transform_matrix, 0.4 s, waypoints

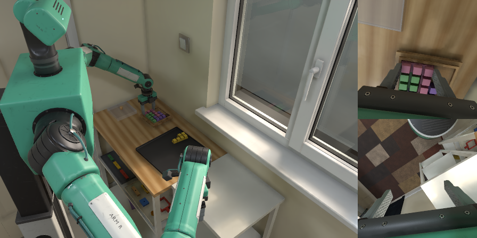R 440 -235 294, 0 0 -100, 0 100 0, 110. L 424 695 43, 0 -1 -100, 91 42 0, 65. Base. Camera 231 -841 1129, 20 77 -60, 97 -25 0
right matrix: -1.000 -0.002 -0.002 0.440 -0.002 1.000 -0.004 -0.235 0.002 -0.004 -1.000 0.294; gripper: 0.110
left matrix: -0.423 0.906 -0.002 0.424 0.906 0.423 -0.007 0.695 -0.006 -0.005 -1.000 0.043; gripper: 0.065
base: 0.000 0.000 0.000

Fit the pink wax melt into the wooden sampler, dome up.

right matrix: -1.000 -0.002 -0.002 0.440 -0.002 1.000 -0.005 -0.235 0.002 -0.005 -1.000 0.294
left matrix: -0.423 0.906 -0.002 0.424 0.906 0.423 -0.007 0.695 -0.005 -0.005 -1.000 0.039; gripper: 0.062
